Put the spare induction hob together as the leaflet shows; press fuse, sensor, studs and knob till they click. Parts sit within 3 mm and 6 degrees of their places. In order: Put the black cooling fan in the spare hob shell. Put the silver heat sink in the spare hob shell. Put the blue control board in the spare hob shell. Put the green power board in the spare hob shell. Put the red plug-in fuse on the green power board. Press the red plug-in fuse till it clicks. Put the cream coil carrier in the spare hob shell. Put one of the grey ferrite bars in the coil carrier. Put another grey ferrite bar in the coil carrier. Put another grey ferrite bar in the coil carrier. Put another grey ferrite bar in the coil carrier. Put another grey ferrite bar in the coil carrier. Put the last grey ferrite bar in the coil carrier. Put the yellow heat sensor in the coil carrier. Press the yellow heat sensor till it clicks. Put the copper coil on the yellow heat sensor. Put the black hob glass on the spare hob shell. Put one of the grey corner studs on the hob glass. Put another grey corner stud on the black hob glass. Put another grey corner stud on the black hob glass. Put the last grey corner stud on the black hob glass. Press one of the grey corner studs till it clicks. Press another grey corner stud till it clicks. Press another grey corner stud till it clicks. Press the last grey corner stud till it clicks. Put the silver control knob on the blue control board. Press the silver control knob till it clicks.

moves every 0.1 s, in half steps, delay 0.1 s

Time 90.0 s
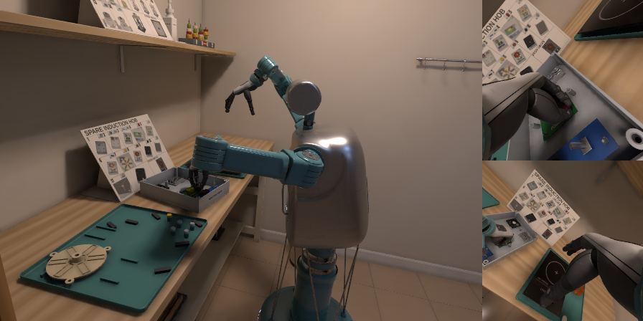C519 R502551567500600500404500528096t515488623i521606624m504606625e558526622 L463625526500600500585500448006t515465624i524446625m506442625e481562441

Lt500505500i500491500m500495500
Lt500503500i500493500
hold
Lm501499501
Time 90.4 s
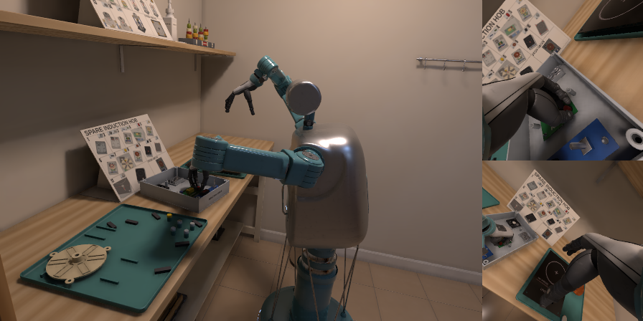C519 R502551567500600500404500528096t515488623i521606624m504606625e558526622 L463625526500600500586500448016t515469624i524439625m506438625e481562441

hold
hold
L500470500
L500440500
L500428500
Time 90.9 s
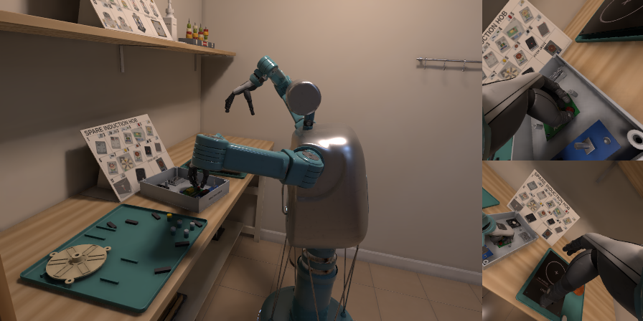C519 R502551567500600500404500528096t515488623i521606624m504606625e558526622 L463621526500600500586500448017t515469624i524437625m507437626e482560441

L500436500
L500462500
L500488500
L500498500
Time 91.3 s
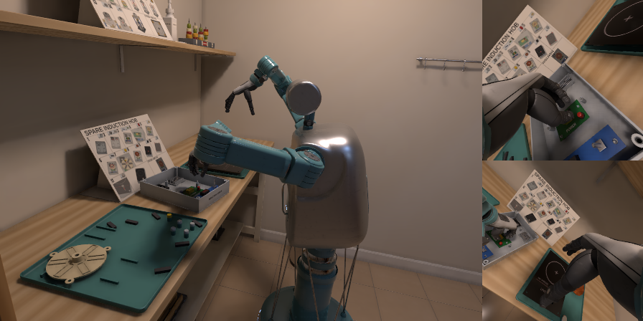C519 R502551567500600500404500528096t515488623i521606624m504606625e558526622 L463610526500600500585500448017t515469624i524437625m507437626e483555440

Le503490501
hold
hold
Li500499500
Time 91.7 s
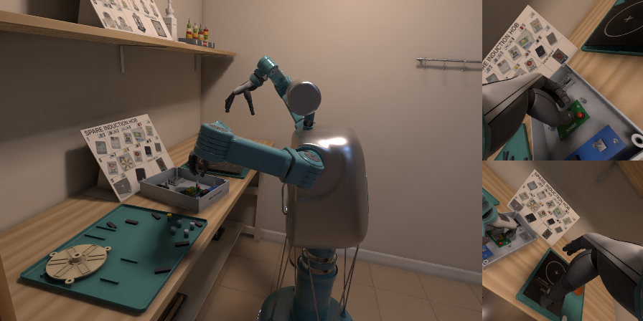C519 R502551567500600500404500528096t515488623i521606624m504606625e558526622 L463610526500600500586500448017t515469624i524437625m507437626e484554440

Lt515495500i501486502m500495502
Lt538478492i503458498m500472505
Lt549460477i503438485m500442499
Lt537446462i501439474m498428484
Lt506444455i499462477m497439474
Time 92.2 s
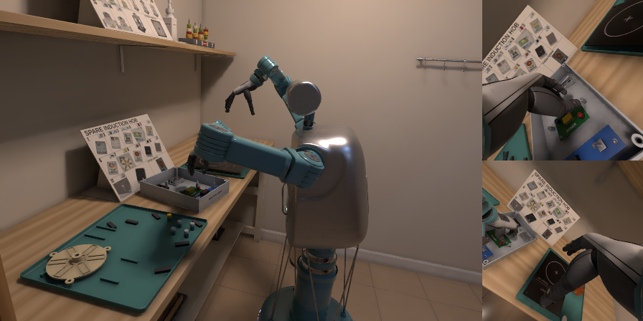C519 R502551567500600500404500528096t515488623i521606624m504606625e558526622 L463610526500600500586500448032t550452619i527400625m507410631e484554440

Lt493462468i499482486
Lt493484486i500492493m499490492
Lt498499500i497506506m500507506
Lt497515511i491537524m499548520
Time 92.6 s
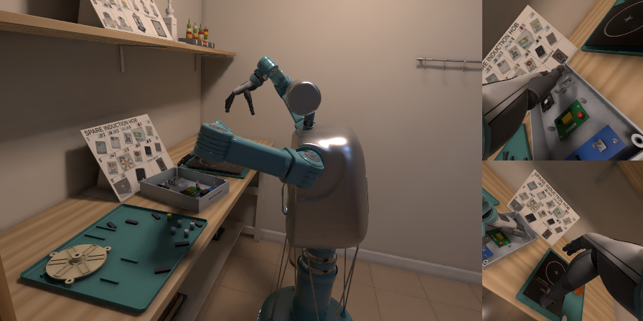C519 R502551567500600500404500528096t515488623i521606624m504606625e558526622 L463610526500600500586500448029t561399575i526360601m504351607e484554440

Lt487528513i491570528m500590501
Lt475540508i495580516m502590467
Lt466545495i499559502m503558451
Lt474532492m502520465
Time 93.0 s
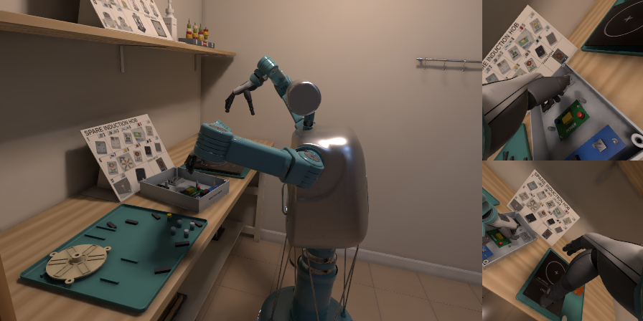C519 R502551567500600500404500528096t515488623i521606624m504606625e558526622 L463610526500600500586500448000t548423589i517422629m504437613e484554440

Lt485518493i500505499
Lt493504495i500502499m500501494
L500502500502500499500t497501498
L499514496511500501500t499501499
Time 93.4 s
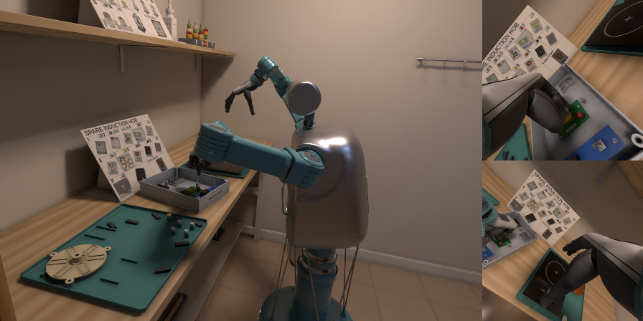C519 R502551567500600500404500528096t515488623i521606624m504606625e558526622 L463610526500600500586500448000t522455581i517451625m506457577e484554439

L500526492518500505500t499501499i500499500
L499530490521498506500m500500499
L500526494518500505500i500498501
L501520496511500503500
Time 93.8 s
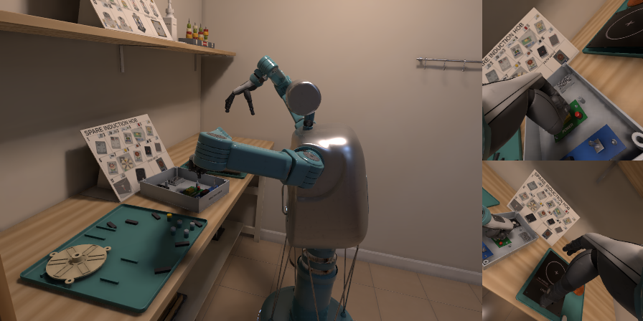C519 R502551567500600500404500528096t515488623i521606624m504606625e558526622 L463614525497599511586508449000t522456580i518454624m506456575e484559434

L501514497506500500500
L500508500i499499500
L500504500
hold
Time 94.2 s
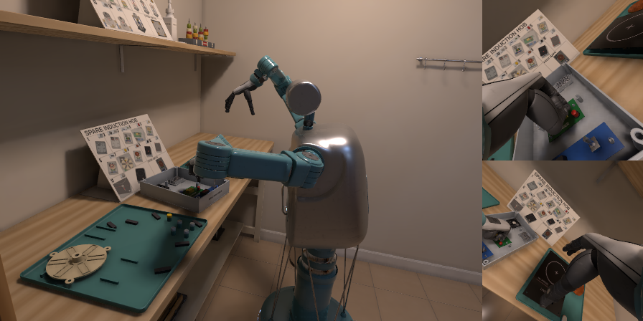C519 R502551567500600500404500528096t515488623i521606624m504606625e558526622 L463618525496599517585512449000t521456580i517453624m506456574e484563431

hold
Li500498501
hold
hold
L500510500
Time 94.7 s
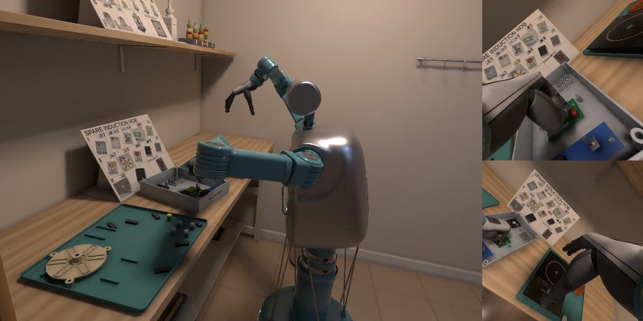C519 R502551567500600500404500528096t515488623i521606624m504606625e558526622 L463618525496599517585512449000t521456580i518453624m506456574e484563431

L502520499
L502522499
L502520499
L500520500
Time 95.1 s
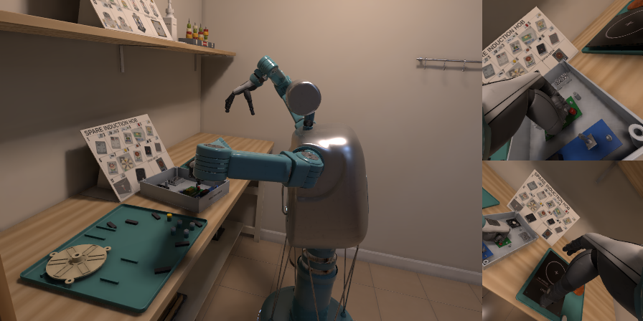C519 R502551567500600500404500528096t515488623i521606624m504606625e558526622 L463621525496599516585512449000t521456580i518453624m506456574e484565431

L500522500
L500526500500500500500
L502534499i499498501
L504540499e496512508
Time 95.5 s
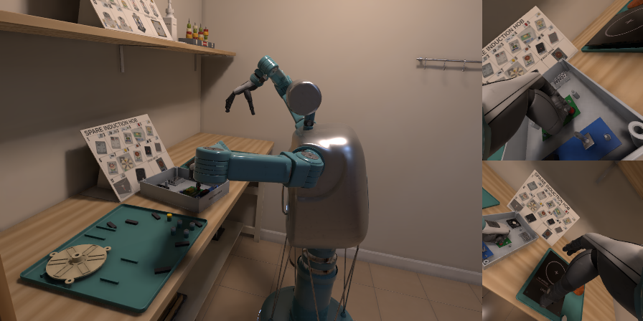C519 R502550567500600500404500528096t515488623i521606624m504606625e558526622 L463623525495598518585514449000t521456580i518455624m506456574e483567431

L503542497i499495502
L505542496
L505540496
L505530496
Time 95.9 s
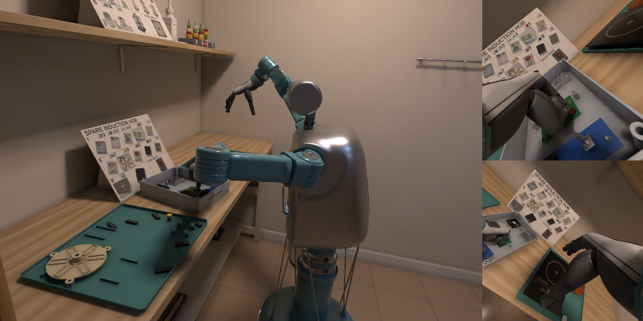C519 R503551567500600500404500528096t515488623i521606624m504606625e558526622 L463623525494598519585515449000t521456580i518457623m506456574e483566431

L505516496
L504502499i499494502
L502486499i499494502
L500474500i499494502
